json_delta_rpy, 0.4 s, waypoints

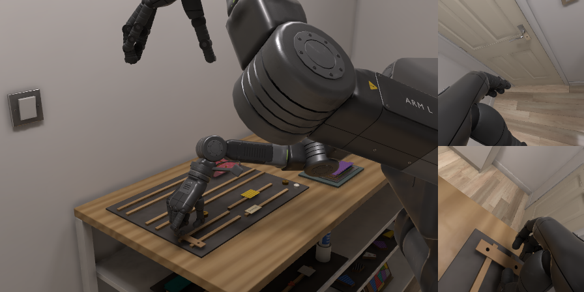R 497 -217 31, 0 0 -100, 57 82 0, 19, tips 17 23 106, 17 71 108, 6 44 74, -10 40 66, -21 39 60. L 468 82 530, 0 0 -100, -100 0 0, 96, tips 15 12 123, 21 -106 124, 4 -106 125, -13 -107 122, -28 -104 102. Base. Camera 331 787 646, 8 -93 -35, -100 -9 0

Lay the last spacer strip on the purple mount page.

{"right": {"position": {"x": -2.1, "y": 6.0, "z": -20.2}, "rotation": {"roll": -0.7, "pitch": 0.1, "yaw": 0.0}, "grip": 0.19, "thumb": {"thumb_x": 0.7, "thumb_y": 0.3, "thumb_z": -0.1}, "index": {"index_x": -0.5, "index_y": 0.3, "index_z": -0.3}, "middle": {"middle_x": 0.1, "middle_y": 0.0, "middle_z": 0.4}, "ring": {"ring_x": -0.6, "ring_y": -0.2, "ring_z": -0.2}, "little": {"little_x": 1.1, "little_y": 0.0, "little_z": -0.1}}, "left": {"rotation": {"roll": 0.0, "pitch": -0.1, "yaw": 0.0}}, "base": {"forward": 0.1, "left": 0.0, "turn_left": 0.0}}
